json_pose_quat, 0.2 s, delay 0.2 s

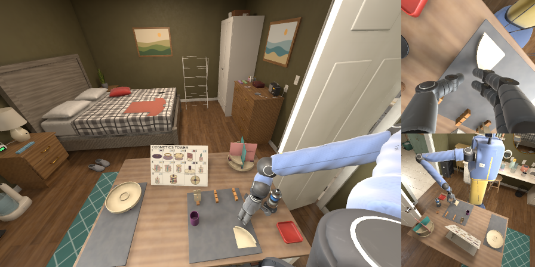R 372 -449 95, 4 8 -100, -28 96 7, 16, tips 0 -20 177, 15 19 178, -15 18 178. Head -26 34. Camera 116 -65 918, 75 -35 -56, -43 -90 -2
{"arm": {"position": [0.372, -0.449, 0.095], "rotation": [0.025, -0.143, 0.989, 0.037], "gripper": 0.016, "thumb": [0.000, -0.020, 0.177], "index": [0.015, 0.019, 0.178], "middle": [-0.015, 0.018, 0.178]}, "head": [-0.446, 0.596]}

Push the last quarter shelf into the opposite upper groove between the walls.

{"arm": {"position": [0.331, -0.434, 0.073], "rotation": [-0.011, -0.208, 0.977, 0.049], "gripper": 0.015, "thumb": [0.000, -0.019, 0.177], "index": [0.015, 0.018, 0.178]}}
